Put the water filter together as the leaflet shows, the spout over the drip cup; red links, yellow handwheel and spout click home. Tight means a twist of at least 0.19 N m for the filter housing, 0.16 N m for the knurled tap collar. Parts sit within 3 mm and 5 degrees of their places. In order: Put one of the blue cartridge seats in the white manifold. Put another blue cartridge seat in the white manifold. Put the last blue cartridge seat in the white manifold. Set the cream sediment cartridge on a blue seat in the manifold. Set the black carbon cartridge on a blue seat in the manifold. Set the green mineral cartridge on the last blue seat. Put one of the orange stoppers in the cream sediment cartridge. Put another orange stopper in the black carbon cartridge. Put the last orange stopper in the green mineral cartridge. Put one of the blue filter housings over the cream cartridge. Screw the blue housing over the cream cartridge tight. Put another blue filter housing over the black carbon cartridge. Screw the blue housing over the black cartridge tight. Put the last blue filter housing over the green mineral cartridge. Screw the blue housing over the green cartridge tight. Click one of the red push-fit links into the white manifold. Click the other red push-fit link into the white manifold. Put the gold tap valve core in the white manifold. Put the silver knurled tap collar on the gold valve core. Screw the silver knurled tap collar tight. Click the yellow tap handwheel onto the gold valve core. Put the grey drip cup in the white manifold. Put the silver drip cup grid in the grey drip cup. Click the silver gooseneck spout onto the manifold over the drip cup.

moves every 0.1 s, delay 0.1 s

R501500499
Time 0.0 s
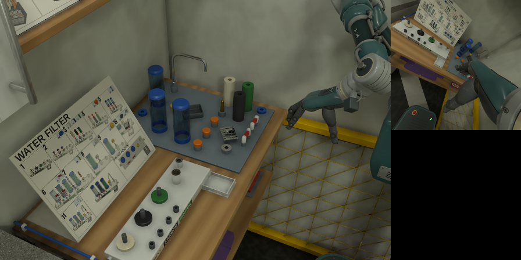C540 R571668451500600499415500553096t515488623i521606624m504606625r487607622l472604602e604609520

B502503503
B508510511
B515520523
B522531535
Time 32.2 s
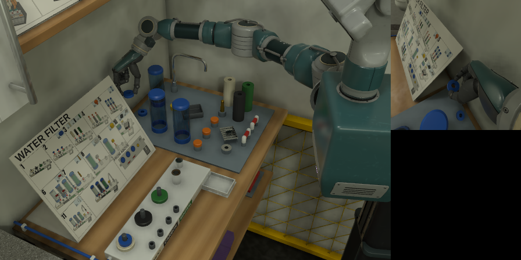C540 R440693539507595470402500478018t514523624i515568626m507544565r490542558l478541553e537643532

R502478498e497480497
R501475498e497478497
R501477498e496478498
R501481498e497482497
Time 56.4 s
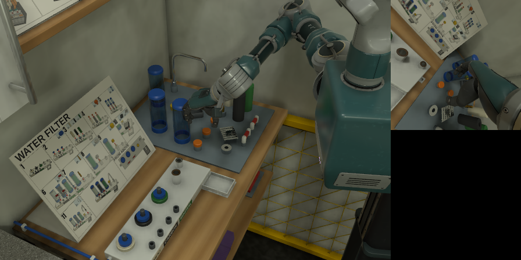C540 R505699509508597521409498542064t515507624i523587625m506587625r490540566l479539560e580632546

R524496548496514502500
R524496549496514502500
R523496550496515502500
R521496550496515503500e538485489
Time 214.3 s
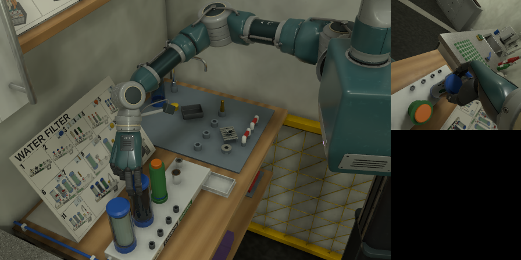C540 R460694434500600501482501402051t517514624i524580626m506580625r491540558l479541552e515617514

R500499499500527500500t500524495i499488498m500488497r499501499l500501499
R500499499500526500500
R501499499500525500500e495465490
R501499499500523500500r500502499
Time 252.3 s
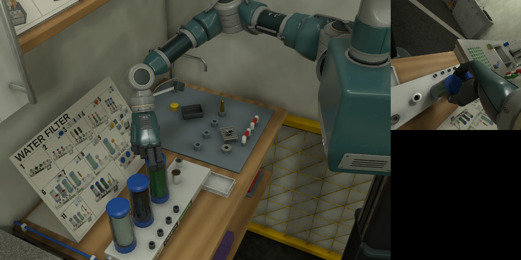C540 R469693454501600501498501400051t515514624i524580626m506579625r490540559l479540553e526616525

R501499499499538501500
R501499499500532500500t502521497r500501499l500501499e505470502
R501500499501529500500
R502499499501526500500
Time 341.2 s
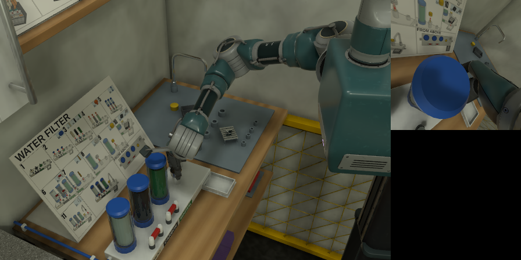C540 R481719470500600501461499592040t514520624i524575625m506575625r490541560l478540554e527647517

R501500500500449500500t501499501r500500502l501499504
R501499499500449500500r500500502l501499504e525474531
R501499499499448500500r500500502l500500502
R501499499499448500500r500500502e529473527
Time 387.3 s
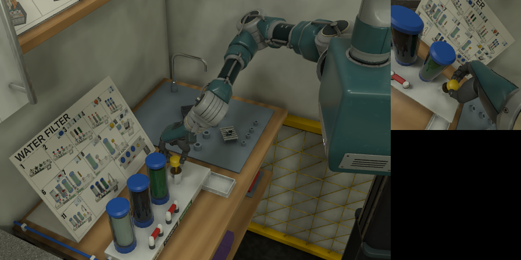C540 R481708471500600500406500534023t515527624i524565625m506565625r490542556l478542551e543638533

hold
R501503499501500502500
R502506498
R502507498501500502500
R501506499
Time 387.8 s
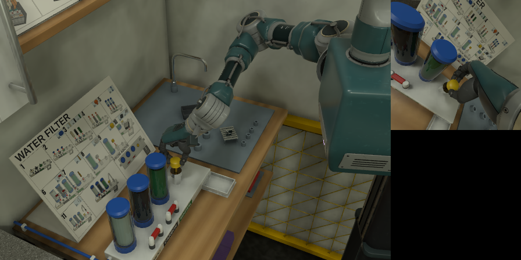C540 R482710470499600501406498534023t515527624i524565625m506565625r490542556l478542551e543639533

R500505499
R501503499
R501501499
R501500499
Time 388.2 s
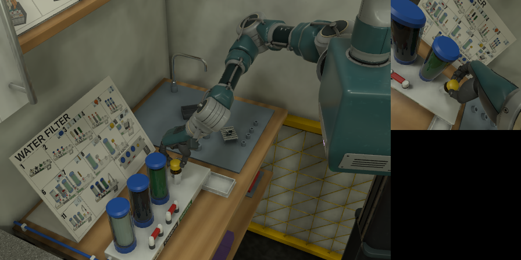C540 R481712471498600501406497534023t515527624i524565625m506565625r490542556l478542551e543640532

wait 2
R501504499
R501509499
R501511499
R501511499
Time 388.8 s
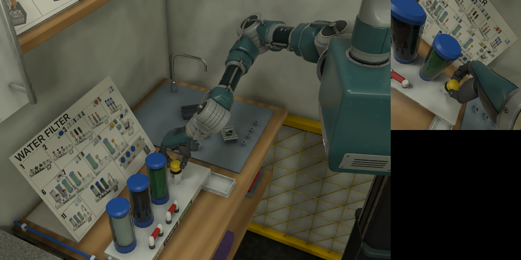C540 R481713470497600501406497534023t515527624i524565625m506565625r490542556l478542551e543641532

R501511499500500499500
hold
R502510500
hold
hold
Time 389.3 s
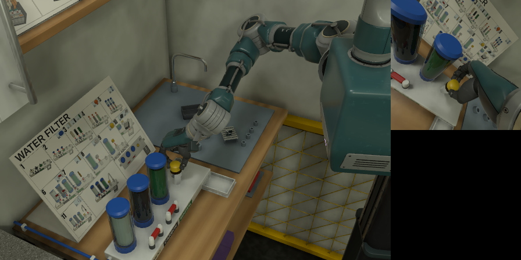C540 R481714470497600501406497534023t515526624i524565625m506564625r490542556l478542551e543641532

R502504500e499497501
R502499500
R501496499
R502495499
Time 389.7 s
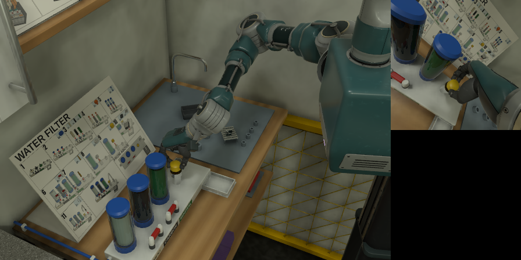C540 R481713471498600501406498534023t515526624i524565625m506565625r490542556l478542551e543640532

R502495498
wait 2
Rt501518495i499491498m499491497
Rt501500500i500499500m500499500
Rt500499500i500501500m500501500
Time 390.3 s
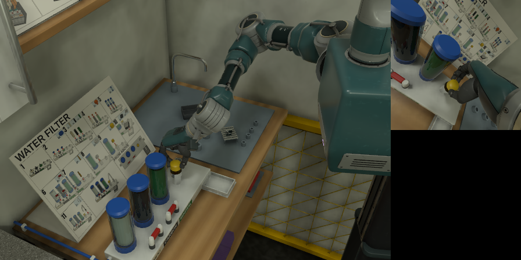C540 R481712471498600501406498534024t515526624i524566626m506565626r490542556l478542551e543640532

Rt500499500i500501500m501501500
Rt500499499i500502499m500502499
Rt500498499i500503499m500502499
Rt500493500i500508500m500508500r500500503l501498502
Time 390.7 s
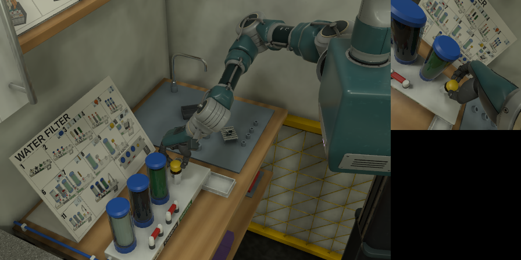C540 R481712470498600501406498534029t516523624i524568625m506567625r490542556l478542551e543639532

Ri500508500m500509500r500499504l500499503
Rr500497505l501498506
Rr500499506l500499504
hold
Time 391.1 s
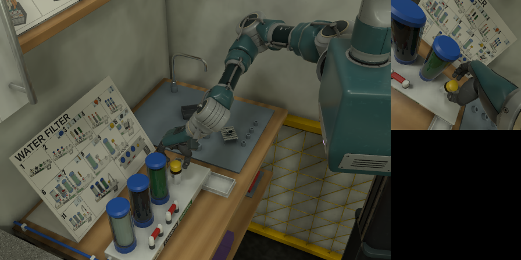C540 R481712470498600501406498534044t515517624i524576625m506576625r490540561l479540556e543639532

Rr500501503l500500502
Rt500501500r500500502l501499502
Rl500500502
Rl500500502
Rl500500501
hold
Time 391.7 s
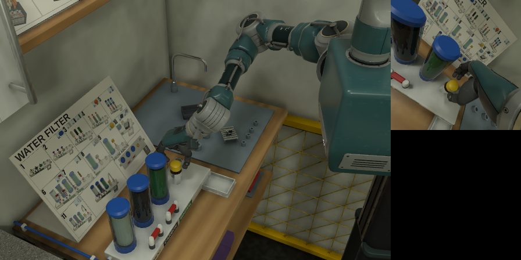C540 R481712470498600501406498534044t516517624i524576625m506577625r490540566l478539560e543639532

hold
R501492499
R501485499
R501485499
R501490499
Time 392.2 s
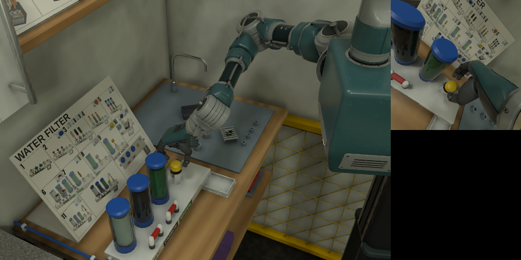C540 R481708471498600501406498534044t516517624i524576625m506577625r490540566l478539560e543638533

R501495499
hold
hold
hold
hold
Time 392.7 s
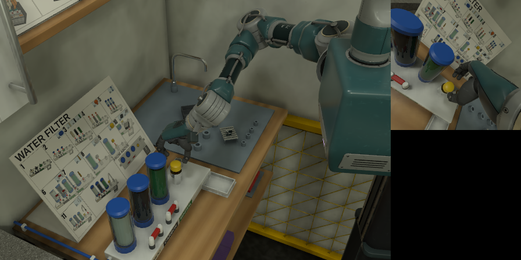C540 R482707471498600501406498534044t516517624i524576625m506577625r490540566l478539560e544637533

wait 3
R502496506500499500500t499505500i500495500m500495500
R504493517500497500500i500491500m500490500
R508496532500495500500t500504500i500496500m500496500
R511503543500493500500t500504500i500496500m500495500
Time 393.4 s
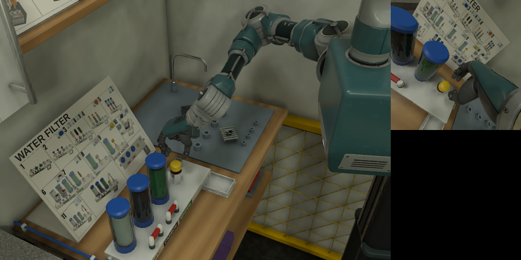C540 R483705478498600501405498530032t515522624i524569625m506569625r490540566l478539560e551634538

R513506548500492500500i500497500
R513506550500491500500t500504500
R512506550499491500500i499499500
R512507550499491500500t501513497i499495499m500494498r500500498l501500498
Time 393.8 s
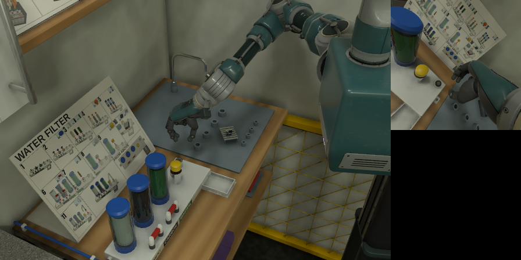C540 R488708499499600500402499518026t515526624i524567625m506567625r490540566l478539560e570626544

R512506551500492500500t500502500i499500500m500499500r500500501l501500500
R512506551500492500500t501508498i500496499m500496499r500500499l500500499
R512506551500492500500t499494501i501503501m500503501r500500501l500500501
R512506550500492500500
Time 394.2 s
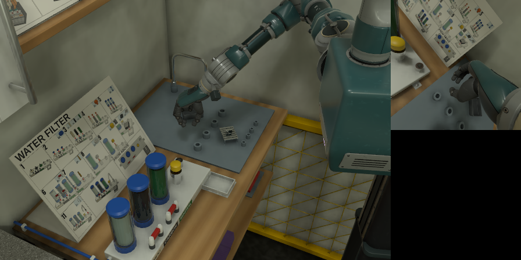C540 R492711519499600500400499507016t516533623i523564624m506563624r490540565l479539559e581621546

R510505545500492500500i500503501
R509504539500493501500t500498501
R509504535501494501500
R509505534501494500500
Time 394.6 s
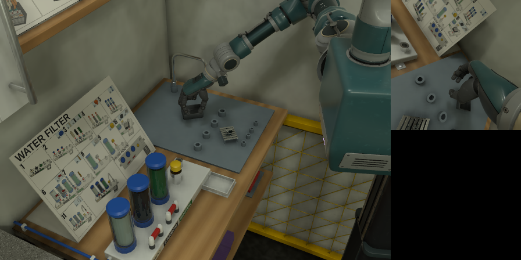C540 R496713539499600500400499495025t515527624i524567625m506566625r490540566l479539560e587617546

R508505533501494499500
R508504534501494500500
R509504536500493500500
R510505537500493500500
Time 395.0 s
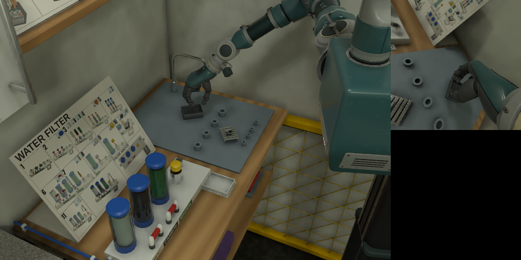C540 R500716555500600500401500486025t515527624i524567625m506566625r490540566l479539560e587618546

R507510529500494500500
R504514519
R502515507501498501500
R501511501
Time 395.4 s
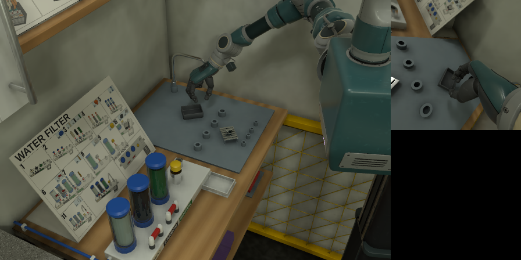C540 R502721565500600500402500481025t515527624i524567625m506566625r490540566l479539560e583621546

R501506498500500500500
hold
hold
hold
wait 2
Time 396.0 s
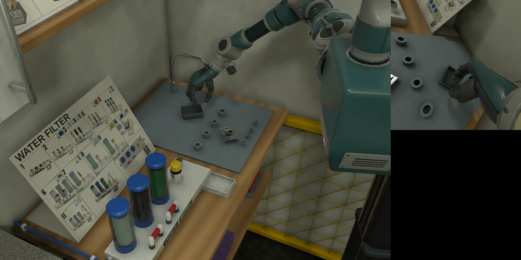C540 R502723565500600500402500481025t515527624i524567625m506566625r490540566l479539560e582622545

hold
R501497498
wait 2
R500499499
hold
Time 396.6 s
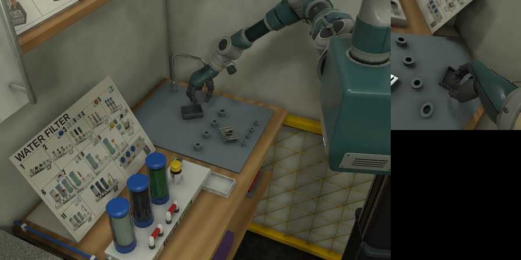C540 R502723564500600500402500481025t515527624i524567625m506566625r490540566l479539560e582622545

R501500498t500504500i500497500m500498500
R502506497t500506500i500495500m500496500
R502512497501500500500i500495500m500495500
R501515498t500505500i500495500m500495500
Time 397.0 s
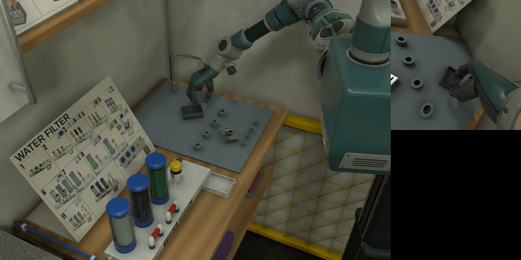C540 R502724564500600499402500481019t515530625i524564626m506565625r490540566l479539560e581622545

R501514499t500505500i500495500m500495500
R501511499t500505500i500495500m500495500
R501508498t500505500i500494500m500495500
Rt500505500i500494500m500495500
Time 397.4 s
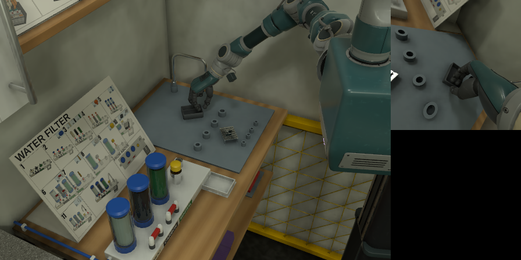C540 R502731564500600500402500481005t515537625i524557626m506557625r490540566l479539560e578626545

Rt500505500i500494500m500495500
Rt500502499i500498499m500499499
Rt502517493i498492496m499494496r500500499l500500499
Rt504532484i496486493m499487492r500500497l500500497
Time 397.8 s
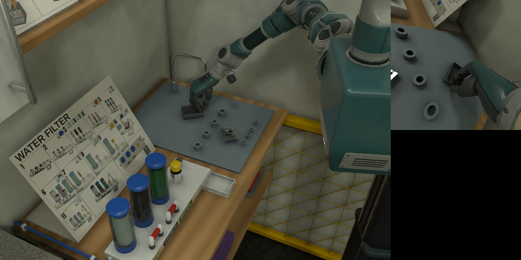C540 R502731564500600500402500481000t515539625i524553626m506554626r490540566l479539560e578626545

Rt506540476i495480490m498482489l501500497
Rt506538477r500500497
Rr500500497l501501498
Rt506537478m497482489l501500498
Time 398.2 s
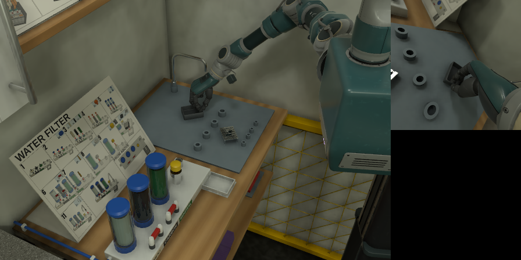C540 R502731564500600500402500481000t515542624i523553625m508554624r490540562l479539556e578626545

R500499499r500500497l500500498
Rl500500498
Rr500501497l500500498
hold
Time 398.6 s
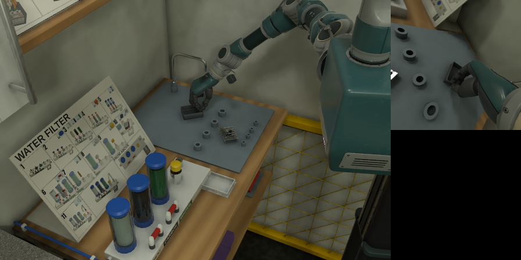C540 R502731564500600500402500480000t514542624i523553625m506554624r491540559l479540553e578626545

R501494498l500501498e501499499
R501486498r499501498e501492499
R501481499e499485500
R500481499e497485500
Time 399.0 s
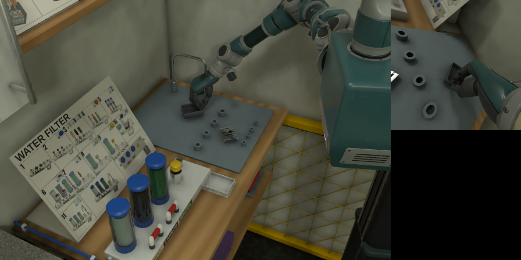C540 R502727564500600500402500481000t514542624i523553625m506554624r490541556l479540551e579622545

R500487499r500502499l500501499e497491500
hold
hold
hold
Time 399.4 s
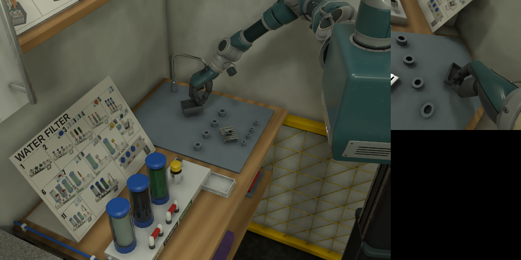C540 R502724564500600500402500481000t514542624i523553625m506554624r490543556l478541550e579620545

R501498498
hold
hold
Re502506499
hold
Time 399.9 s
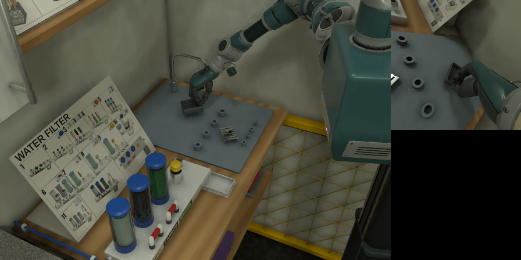C540 R502724564500600500402500481000t514542624i523553625m506554624r490543556l478541550e579619545

Re506508498
hold
Re506511498
hold
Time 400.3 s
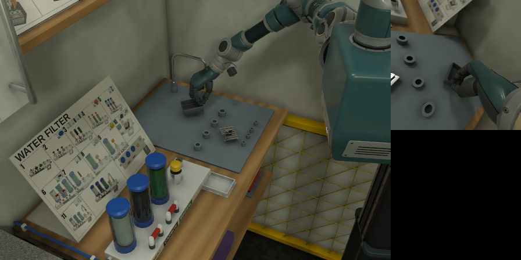C540 R502724564500600500402500481000t514542624i523553625m506554624r490543556l478541550e581621544

Re505512498
R499497499e506513497
Re506514497
Re505514497
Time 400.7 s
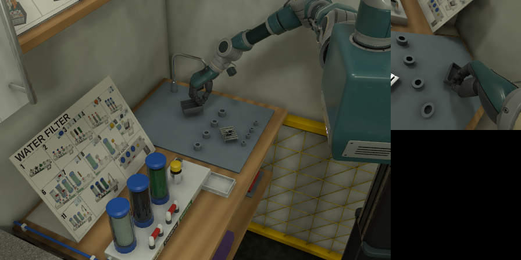C540 R502724564500600500402500481000t514542624i523553625m506554624r490543556l478541550e584625544

Re507516496
Re507517495
R500499498e507519494
Re507520493
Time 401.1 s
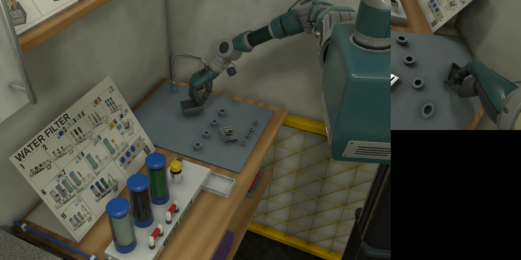C540 R502724564500600500402500481000t514542624i523553625m506554624r490543556l478541550e587630542

Re507523492
Re507524490
R501498498e506527488
Re505529486
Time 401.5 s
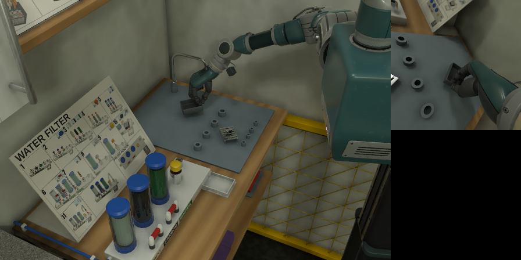C540 R502724564500600500402500481000t514542624i523553625m506554624r490543556l478541550e591641538

Re503530485
R500499499e500531484
Re497531482
Re496524485
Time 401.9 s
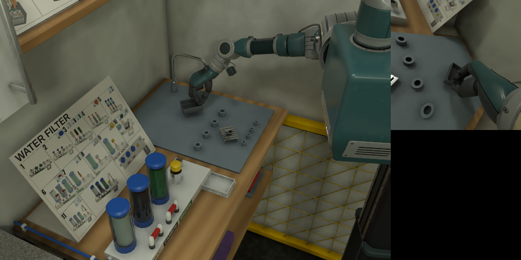C540 R502724564500600500402500481000t514542624i523553625m506554624r490543556l478541550e593653531

hold
R501498499
hold
Rt506536479i496479489
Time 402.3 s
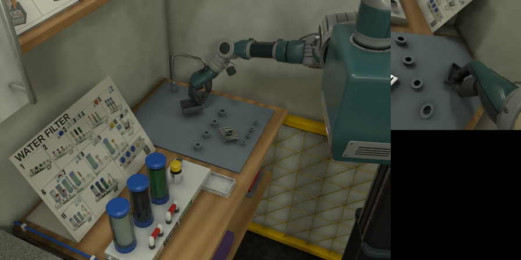C540 R502724564500600500402500481000t514542624i523553625m506554624r490543556l478541550e592655530

R501499498
R503495492500501500500
R505490484500502500500
R508489470500505500500
